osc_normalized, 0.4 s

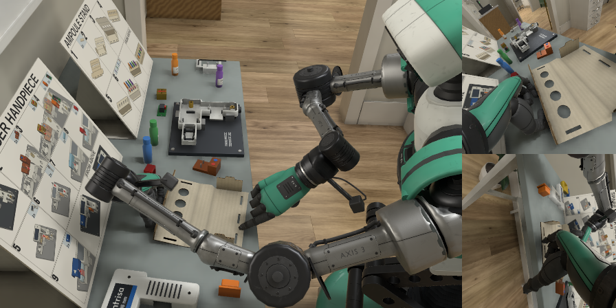R 413 94 13, 35 -31 -88, 58 81 -6, 72, tips 15 -13 123, 11 106 123, 6 44 74, -10 40 66, -22 39 60. L 635 156 0, -20 -3 -98, -15 99 0, 17, tips 17 -25 107, 17 -69 108, 6 -44 74, -10 -40 66, -22 -39 60. Base. Camera 346 774 723, 17 -76 -63, -96 -27 6

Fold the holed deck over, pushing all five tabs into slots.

[0.002, -0.001, -0.004, 0.000, 0.000, 0.000, -0.51, 0.000, 0.000, 0.000, 0.017, 0.005, 0.002, 0.000, 0.000, 0.000, 0.000, 0.000, 0.000, 0.000, 0.000, 0.000, -0.098, -0.014, 0.110, 0.000, 0.000, 0.000, 0.64, 0.000, 0.000, 0.000, 0.000, 0.000, 0.000, 0.000, 0.000, 0.000, 0.000, 0.000, 0.000, 0.000, 0.000, 0.000, 0.000, 0.000, 0.000]
